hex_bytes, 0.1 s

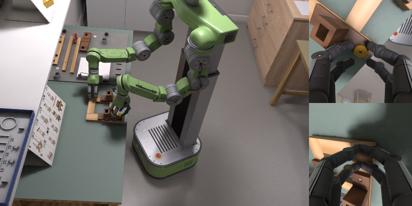R -216 1544 1354, 0 91 -41, 0 41 91, 0, tips 18 -6 146, 18 6 146, -18 7 145, -18 -6 146. L -51 1508 1210, -9 100 0, 83 7 56, 22, tips 18 19 147, 18 -19 147, -18 -19 146, -18 19 146. Base. Camera 1579, 7 76 65, 100 -10 0

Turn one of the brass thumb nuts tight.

800800800800800800FF08008008008008008008008008008008008007FD8018268137EA803E6D8007DA7F38008407E68008407F38007C07F3800800800
